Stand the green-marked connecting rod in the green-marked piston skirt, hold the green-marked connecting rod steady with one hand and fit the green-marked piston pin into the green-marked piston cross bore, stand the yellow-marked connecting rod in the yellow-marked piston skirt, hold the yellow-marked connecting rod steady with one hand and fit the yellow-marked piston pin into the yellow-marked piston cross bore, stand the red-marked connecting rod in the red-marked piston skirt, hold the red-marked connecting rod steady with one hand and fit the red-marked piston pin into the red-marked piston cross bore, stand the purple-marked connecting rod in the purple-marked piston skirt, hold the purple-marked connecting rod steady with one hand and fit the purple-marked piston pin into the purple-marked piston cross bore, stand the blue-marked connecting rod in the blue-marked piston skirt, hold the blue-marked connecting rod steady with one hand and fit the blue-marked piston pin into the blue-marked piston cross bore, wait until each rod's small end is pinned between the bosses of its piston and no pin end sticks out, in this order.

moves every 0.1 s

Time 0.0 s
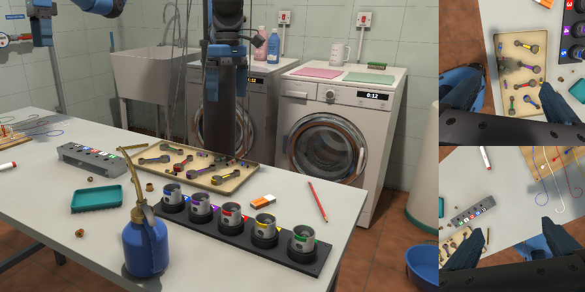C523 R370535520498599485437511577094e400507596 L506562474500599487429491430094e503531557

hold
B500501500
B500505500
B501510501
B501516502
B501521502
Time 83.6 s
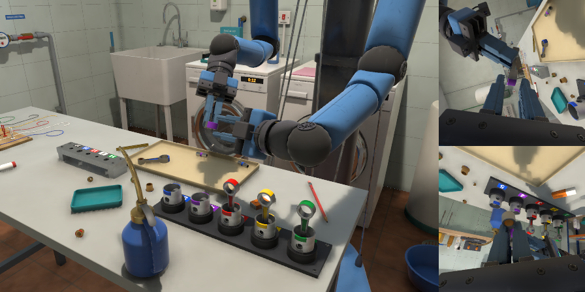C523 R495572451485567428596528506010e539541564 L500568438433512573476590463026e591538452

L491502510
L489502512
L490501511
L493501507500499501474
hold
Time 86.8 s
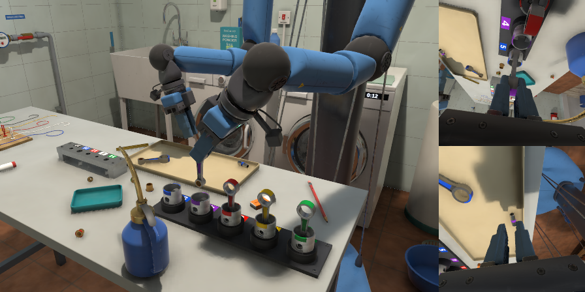C523 R480595492532594485543500590016e529544543 L490575412451581532449503414014e579532446

L500510496495501500500
L500507499
L500504500
L500501500
R500500500
hold
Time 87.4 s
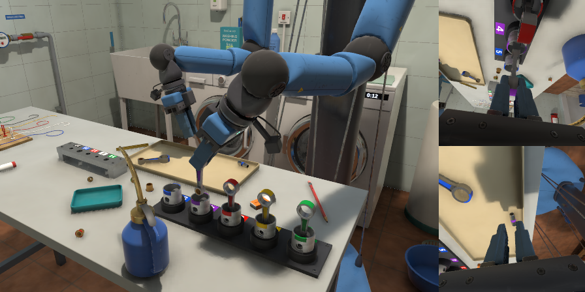C523 R480595492531594485543500590016e529544544 L490578411451582530448500414014e579533446

R501501500
R502506499 L500501500
R504512498 L500502500499500500500
R506519497 L500505500
R508525496500499500500 L500508500
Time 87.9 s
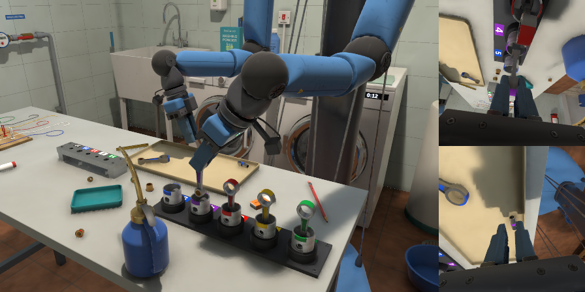C523 R481600491531594485543500590016e530544544 L490579411451582529448500414014e579533446

R508523497 L500509500
R506518498 L500510500
R504511498 L501511500
R502505499 L501511500
L500509500
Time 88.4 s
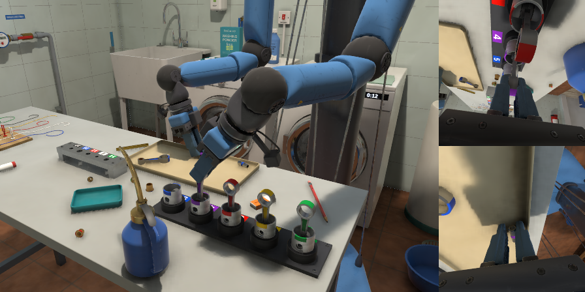C523 R484609490532594485542500591016e530544544 L490585411451582530448500414014e579533446

R500501500500500500484 L500506500
hold
hold
hold
R500500500
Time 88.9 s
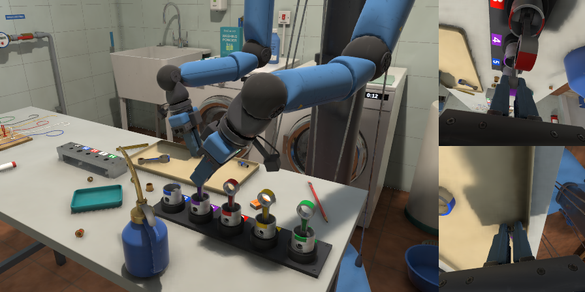C523 R484609490532594485542500591011e530544544 L490587411451582529448500414014e579533446

R501496500
R501491498501502500500
R502486493502506501500
R504483486503512502500
R507484477504519502500
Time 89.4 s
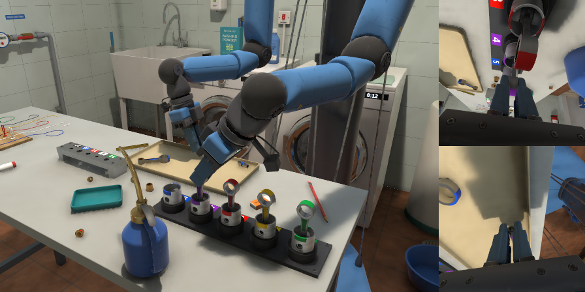C523 R485604486528595485551498586011e531544545 L490587411451582529448500414014e579533446

R508486469505525502500
R509489465505528502500 L500500500
R509491462504530502500
R509493462502531501500
R510495462500531500500
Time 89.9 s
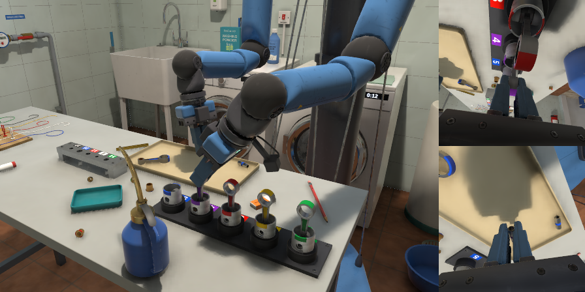C523 R490598467516597482588495548011e528544542 L490587411451582529448500414014e579533446

R510497462499531499500
R510498462498530499500
R510500462497530498500
R510501462496530497500
R510503462495530495500
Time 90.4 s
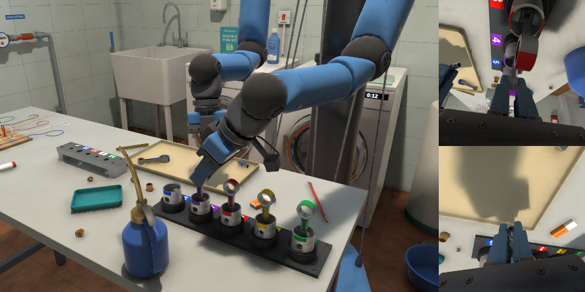C523 R496598446505596472599493492011e525543535 L490587411451582529448500414014e579533446

R510504461493529494500
R508505463493525494500
R505506467494521495500
R501506473496515496500
R498505480497509498500
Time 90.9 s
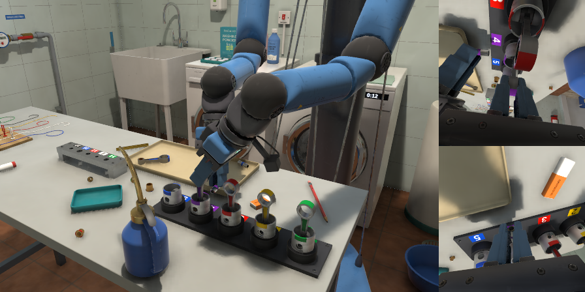C523 R499601426500592462586481453011e523542525 L490587411451582529448500414014e579533446

R496504487498505499500
R496502493
R497501497500500500500
hold
hold
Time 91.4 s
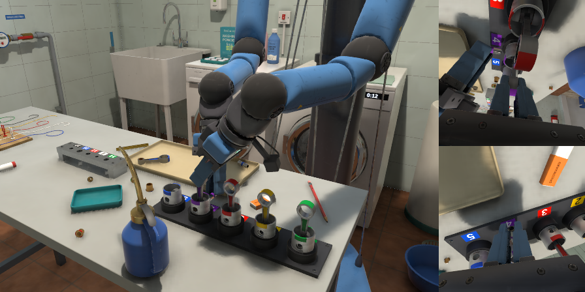C523 R498602422499592460584479449011e522541522 L490587411451582529448500414014e579533446

hold
R499499499 L500499501500499499500
R498499497499500500500
R497499496498500497500
R498500496496500494500
R498500497495501493500
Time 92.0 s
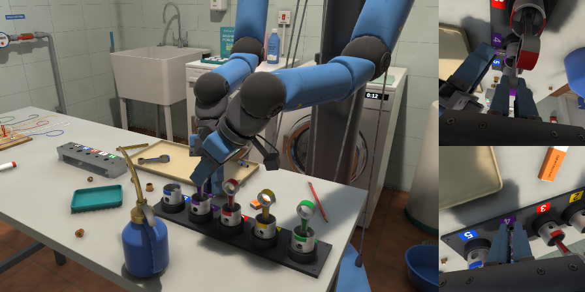C523 R497602421503590457583474450011e521541521 L490587411451582529449500414014e579533446

R498499498495501492500
R498499497495500491500
R497499495495500492500
R497500495495500492500
R497499495495500492500
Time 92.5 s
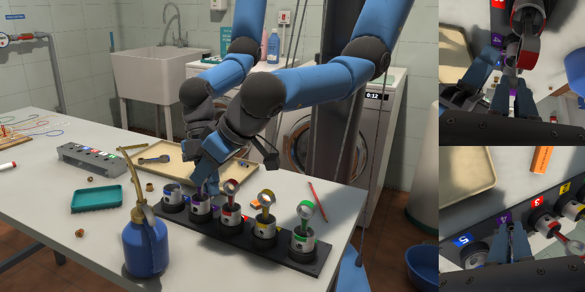C523 R496602419516585449577457453011e518540521 L490587411451582529449500414014e579533446

R498499496495500492500
R498499497495500493500
R499499498496500496500 L501500501
hold
R500499499
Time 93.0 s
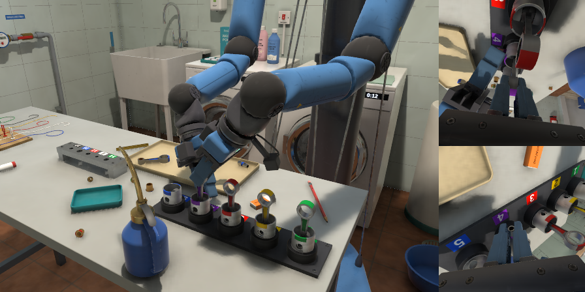C523 R495602417525579444572446456011e516540520 L490587411451582529449500414014e579533446

hold
R500499499500500500514
R500499499500500500507
L500500501501500499500
hold
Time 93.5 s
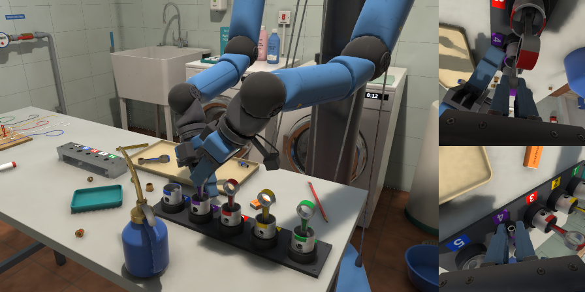C523 R495602417525579444572446456018e516540520 L490587411451582529449500414014e579533446

hold
hold
R501500502
R506500511
R513500519
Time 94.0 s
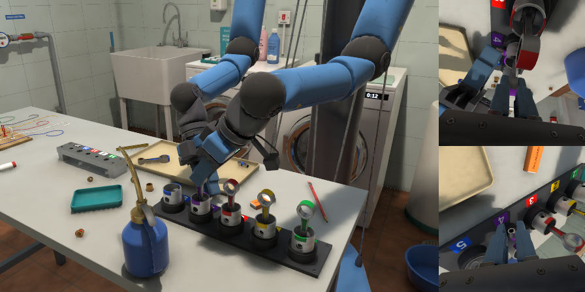C523 R496602420525579444572446456018e517540522 L490587411452582529449501414014e579533446

R515500512
R513498499500499500500
R507498494 L500500500
R500500494 L500500499
R496500494 L499499499
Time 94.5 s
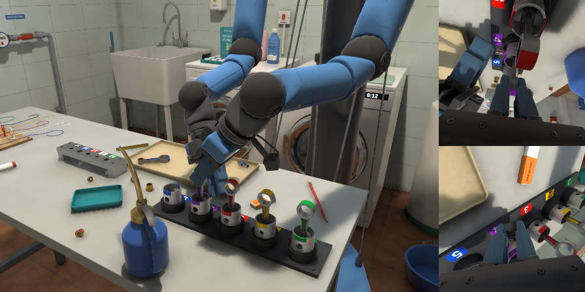C523 R500601420525579444572446457018e520541524 L490587411452582530449501414014e578532446

R495499493 L499499499
R495498492
R495498492
R495499492
R496499492
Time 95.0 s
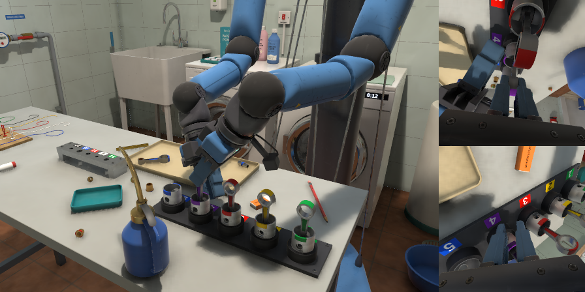C523 R498601415525579444572446457018e517540519 L490587411452583529449501414014e578532446

R497499495
hold
R499499498500500500500 L500500500
hold
hold
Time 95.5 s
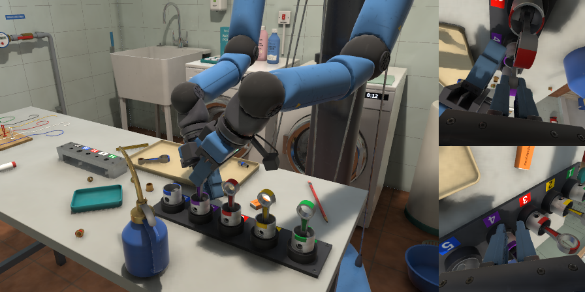C523 R497601415526579445572446456018e516539518 L489586411452583529449501414014e578532445

R502498504 L501500500500500501500
R505498508 L501500500499500501515
R505499508 L500499500499500501512
hold
hold
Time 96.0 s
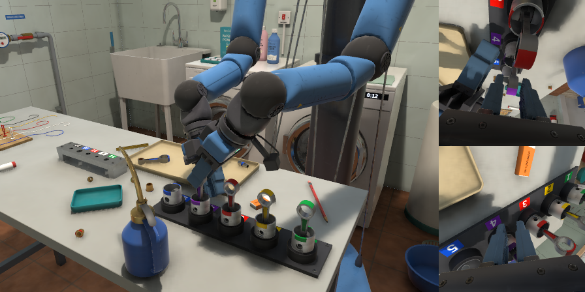C523 R499600417525579444572446456018e518540521 L490586411451582529449500414026e579533446

R500500500500500500504 L500499500
R500499502 L501495500
R500498506501501501500 L502489499
R497497513502502502500 L503478498
R494495519503504502500 L504469499
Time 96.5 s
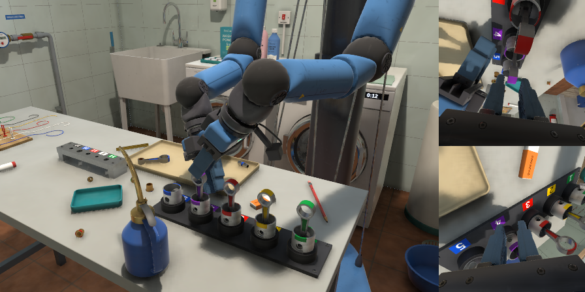C523 R498599421523581446572448454022e519541524 L491579410451582528449499414026e579533446

R488494526505506504500 L504465503499502502500
R483493531506508505500 L505465508497504504500
R477493534507511506500 L507470516493508508500
R473493536509512507500 L508476524490512512500
R472494537509513508500 L510485532487515515500
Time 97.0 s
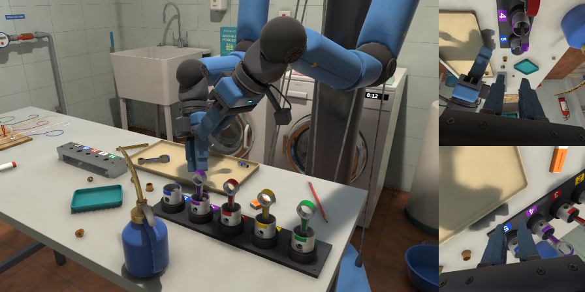C523 R486596439504589454566464435022e524543534 L494563418443578526439480423026e585537452

R472495538509514508500 L511491538485517517500
R472496539509515508500 L512494541483518519500
R471497539508515508500 L513495541482517519500
R471499539508516508500 L513498541481516519500
R471500539508516509500 L513500542480515519500
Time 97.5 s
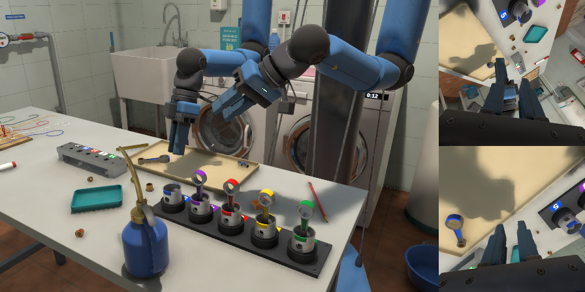C523 R470594461479593471548484414022e528544543 L501560441426563522434437459026e606543470

R472501538507516509500 L514501543480514518500
R473502537507516508500 L514502543479513518500
R477501532506514507500 L513503540481511517500
R482502526505511506500 L512504534483509514500
R487502517503508505500 L509504524487506510500
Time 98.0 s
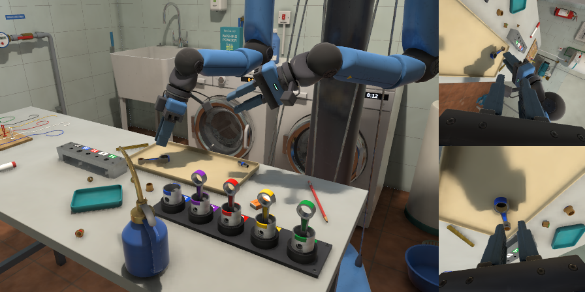C523 R458595478462592488526498404022e531544546 L508562462414547519452412500026e630541483

R491501511502505503500 L505502515492504507500
L502501507
R499500501501501501500
R500500500
hold
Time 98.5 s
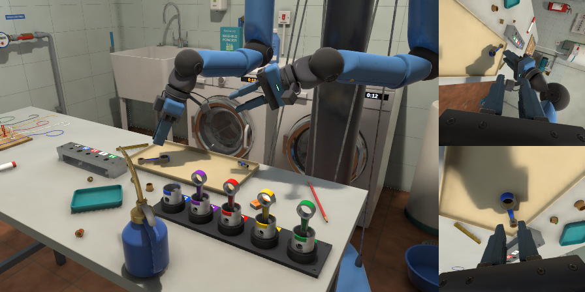C523 R457595480460591491523500403022e531544547 L509562464412544519456410505026e634540484

R500501500
R497505500
R494511499
R491519498 L500500500
R489524497
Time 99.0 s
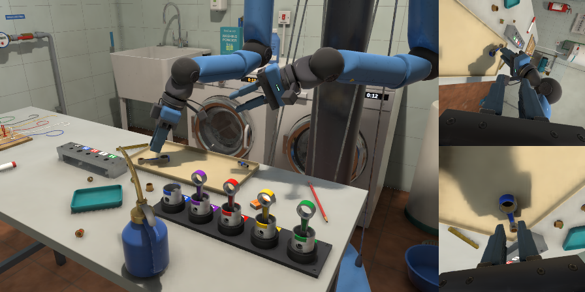C523 R454602479460591491523500403022e530544545 L509562464412544519456410505026e634540484

R490522498
R492517498
R495511499
R498505500499500500478
R499501500
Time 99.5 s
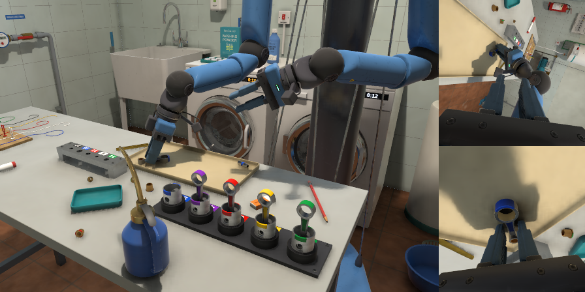C523 R450609479460591490523500403022e528544542 L509562464412544519456410505026e634540484

hold
hold
hold
hold
L499500501
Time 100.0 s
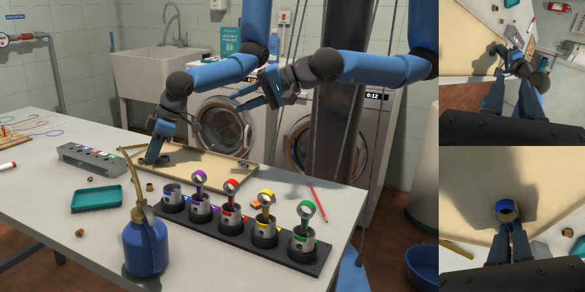C523 R450609479460591490523499403010e528544542 L509562464412544519456410505026e634540484

R501496500 L496504502
R502492500500500499500 L491508504
R506486497499498496500 L483515507
R512481495499497492500 L475521509
R520478492497495486500 L468527512
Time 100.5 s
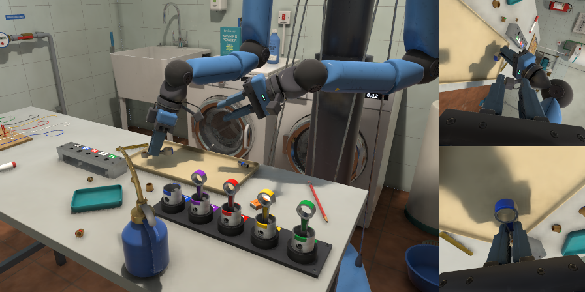C523 R454602477468594487526496403010e528544543 L500571468412544519457410505026e629542480

R526478488496492481500 L465531514
R529479487496491479500 L467529513
R528482489496492481500 L472524511
R521487492497494485500 L481517507
R514491494498496490500 L488511505
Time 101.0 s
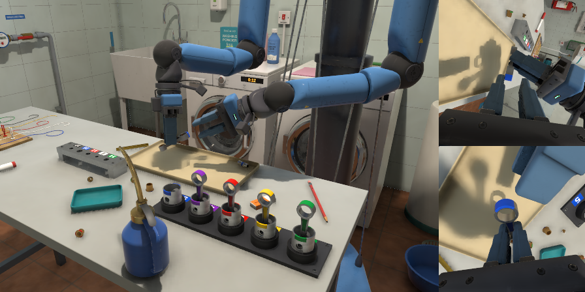C523 R468592471502598479535479408010e525544539 L485584474412544519456410505026e615544475

R507495497499498495500
L499501501
hold
hold
L497502500500500501500
L493504501500499502500
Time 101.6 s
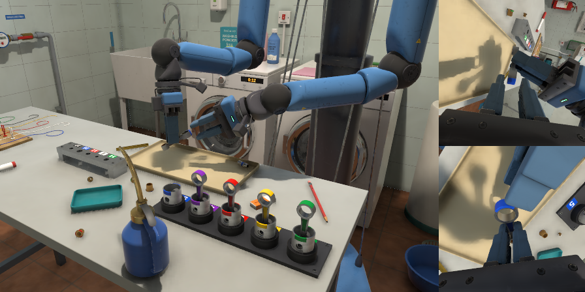C523 R469592471505597478535478409010e524543539 L483585474412543519457410505026e613544475

L488506502500499502500
L485507503
L487506503501500501500
L491503502501500501474
L496502501
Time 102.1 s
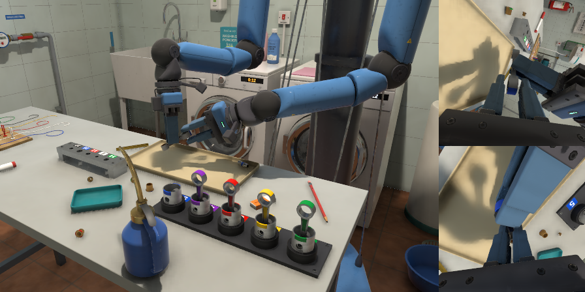C523 R469592471505597478535478409010e524543539 L477588475411541519459409504026e606544474

hold
hold
hold
hold
R500500500500500500515
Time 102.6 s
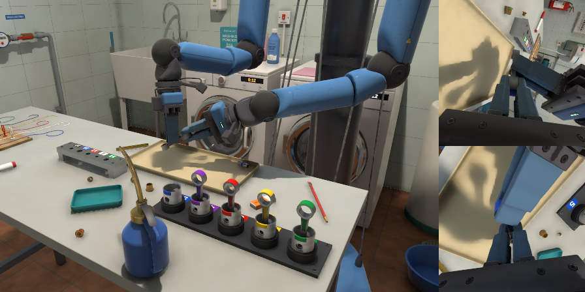C523 R469592471504598478535478409010e524543539 L476588475411541519459409504014e605543474

R500500500500500500512 L500500500500500500500
hold
hold
R501498500499500500488
R501494501
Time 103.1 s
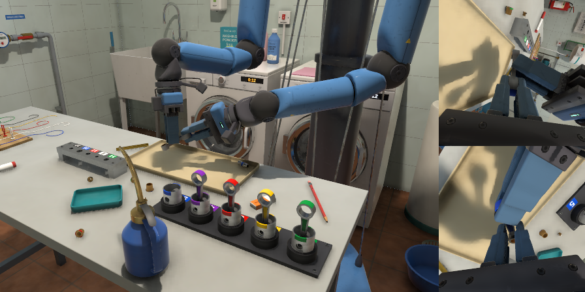C523 R469592471504597478535478409013e524543539 L476588475411541519459409504014e605543474

R501488503500499500500
R504476503498495502500 L501499500
R507464502495490504500 L500498498501500499500
R513455500493484507500 L500495491505498496500
R517449498490479509500 L499491483509497493500
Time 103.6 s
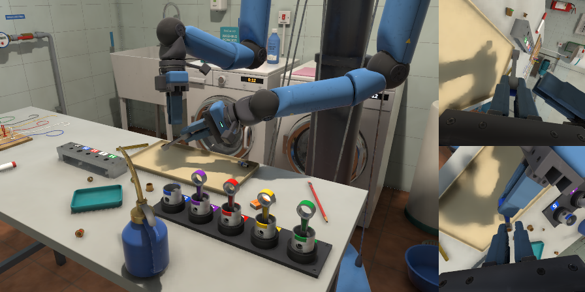C523 R472576472502596472549475417013e526544541 L476587474412543519457410500014e605543474

R521450497489476510500 L498487474514495490500
R523454497489474511500 L498484467518493487500
R525463496489473510500 L498483461520492484500
R525471496489472510500 L498484459520490483500
R526484497491471509500 L497485460520489482500
